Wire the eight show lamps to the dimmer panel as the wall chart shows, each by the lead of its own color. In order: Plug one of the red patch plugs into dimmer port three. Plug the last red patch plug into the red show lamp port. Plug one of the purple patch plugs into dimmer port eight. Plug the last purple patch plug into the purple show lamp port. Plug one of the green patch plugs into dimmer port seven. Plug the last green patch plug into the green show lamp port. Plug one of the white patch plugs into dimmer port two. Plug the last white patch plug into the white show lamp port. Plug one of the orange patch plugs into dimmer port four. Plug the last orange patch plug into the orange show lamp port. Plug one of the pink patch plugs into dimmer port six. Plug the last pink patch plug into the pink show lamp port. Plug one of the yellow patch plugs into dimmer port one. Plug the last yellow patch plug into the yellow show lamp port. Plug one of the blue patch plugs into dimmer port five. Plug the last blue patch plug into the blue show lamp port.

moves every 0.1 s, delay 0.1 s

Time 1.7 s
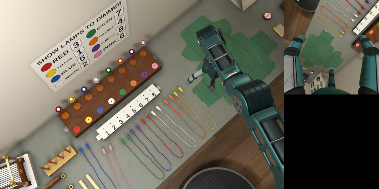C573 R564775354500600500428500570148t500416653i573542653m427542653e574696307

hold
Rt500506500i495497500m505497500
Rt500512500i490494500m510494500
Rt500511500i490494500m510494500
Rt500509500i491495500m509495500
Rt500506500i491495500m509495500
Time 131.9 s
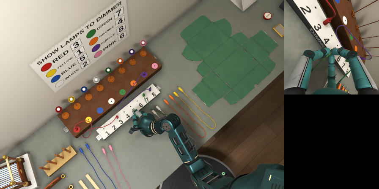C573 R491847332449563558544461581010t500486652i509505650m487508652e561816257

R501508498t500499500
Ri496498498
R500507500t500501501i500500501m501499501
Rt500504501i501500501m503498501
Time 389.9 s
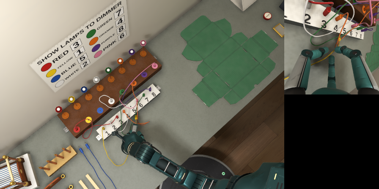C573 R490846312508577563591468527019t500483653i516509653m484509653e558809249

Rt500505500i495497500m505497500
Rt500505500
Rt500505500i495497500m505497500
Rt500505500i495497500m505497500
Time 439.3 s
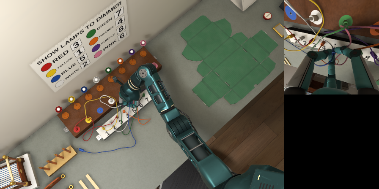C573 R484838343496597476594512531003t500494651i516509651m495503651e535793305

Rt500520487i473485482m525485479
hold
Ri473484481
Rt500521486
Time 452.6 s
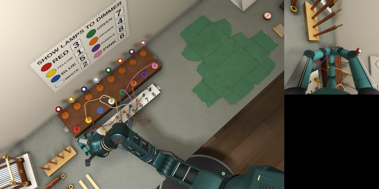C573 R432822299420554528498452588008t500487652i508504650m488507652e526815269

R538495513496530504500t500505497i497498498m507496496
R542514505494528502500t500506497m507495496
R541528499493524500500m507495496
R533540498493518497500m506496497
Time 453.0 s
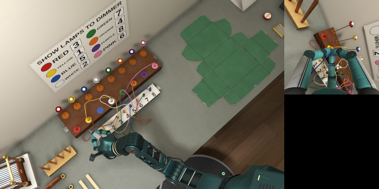C573 R448822304435554554535458584005t500487652i505503648m488507652e535823263

R523546499494512495500t500503498i502501501m504497498
R512544500495506494500t500502499i503502502m502498499
R505536500496502494500m502498499
R501525500
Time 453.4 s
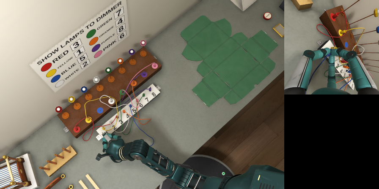C573 R457840304448562558545462581007t500487652i507504649m488507652e546828256

R500516500499500498500m502498499
R500510500
R500507500
R500506499m503497498
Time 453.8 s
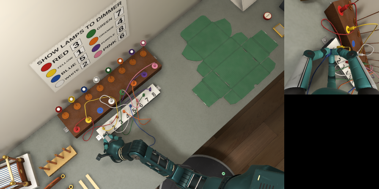C573 R457846304450564558544462581007t500487652i508504650m488507652e547828255

R500505500
R500505500
Rt500504498i498499499m504497498
Ri497498499m504496498
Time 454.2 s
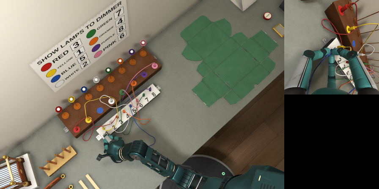C573 R457847304449564558544461581007t500487652i508505650m488507652e547829255

Rt500505498i496498498m505496498
Rt500504498i497498498m504497498
Rt500501499i499499499m501499499
R501506500t500499500i501500500m499500500
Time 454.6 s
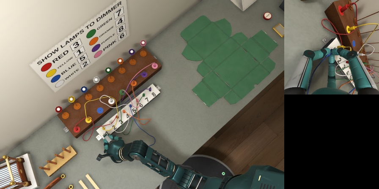C573 R457847304449564558544461581007t500487652i508505650m488507652e547829255

R502507499t500498500i501501500m499501500
R502509498t500498500i502501500m498501500
R502509498
R502507498
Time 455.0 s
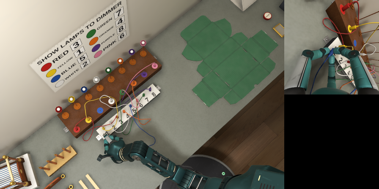C573 R458848303449564558544461581014t500485652i513508651m487508652e548829255

R501507499i496497498
Ri494496498
Rt500501501i500500501m500500501
Rt500503501m502499501
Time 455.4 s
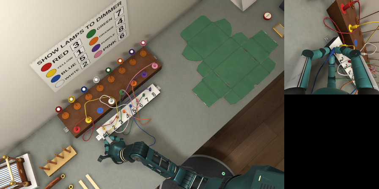C573 R458849303449563558544461581016t500485651i515509652m486508651e549829254

Ri501500500
Rt500504500m504498500
Rt500505500m504498500
Rt500505500i499499500m504498500
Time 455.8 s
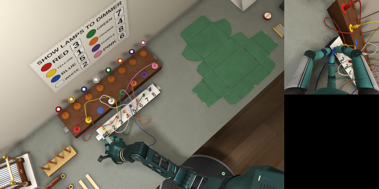C573 R458849303449564558544461581014t500488652i518511653m489507652e549829254

Rt500505500i499500500m504498500
Rt500499500m505497500
Rm505497500
Rt500504498i496498498m503498498
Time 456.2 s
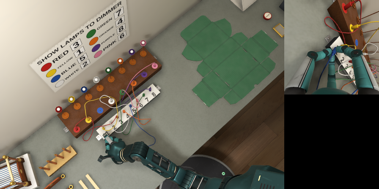C573 R458849303449564558544461581010t500491653i519511653m492504653e549829254

R499503501t500508497i491495497m507496495
Rt500512495i487492494m511494492
Ri485492493m511493492
hold
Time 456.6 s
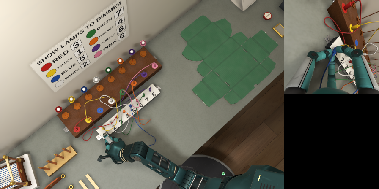C573 R458849303449564558544461581006t500494652i519511652m494503652e549829254

Rt500508496i486492494
Rt500509495
hold
Rt500512493i482490491m515491490
R500499500t500522485i471483481m526485478
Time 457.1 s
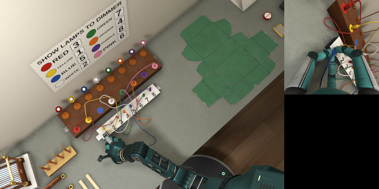C573 R458849303449564558544461581007t500494652i519511652m494504652e549829254

R501495500t500530477i461478469m535480465
R500491500i462478469m535480464
R500488501t500525482i468482476m530483472
R500484501t500521486i473485481m526485478
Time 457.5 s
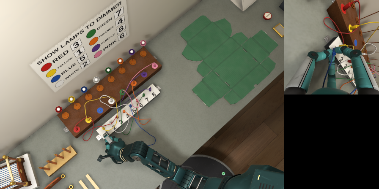C573 R458848303450565557544462581004t500495651i516509651m494503651e548829255

R500480501501499500500
R498472505508495498500i472484481
R497468510516491495500
R497473512523487493500
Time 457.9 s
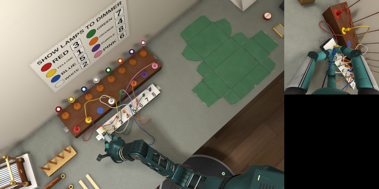C573 R458839304449563559541458581004t500495651i516510652m494503651e545828256

R497482512526483491500
R497489512526481489500
R498492512526481488500
R498494512525481486500
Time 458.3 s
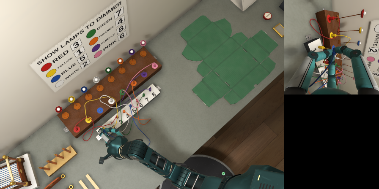C573 R456830309441547565517428568004t500495651i517510652m494503651e542826257

R498495512524480485500
R497495512522479484500t500523485i470483479m528484476
R497496512521479484500t500525482i467481475m531482472
R497496512520479483500t500528479i464480471m533481467
